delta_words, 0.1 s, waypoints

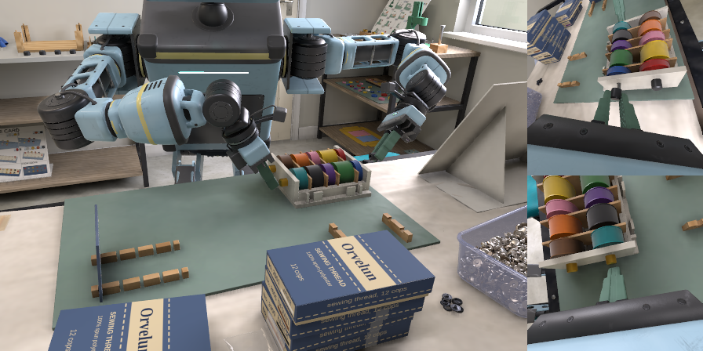R 27 406 804, 47 87 17, 34 0 -94, 0. L 272 379 902, -59 62 -52, -22 50 84, 17. Base. Camera 454, 1 44 90, 100 -2 0

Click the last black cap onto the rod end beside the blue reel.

R right 0 tipaway 0 L left 7 down 28 near 8 tipaway 4 ccw 6 tipleft 2 close 17 B500500499
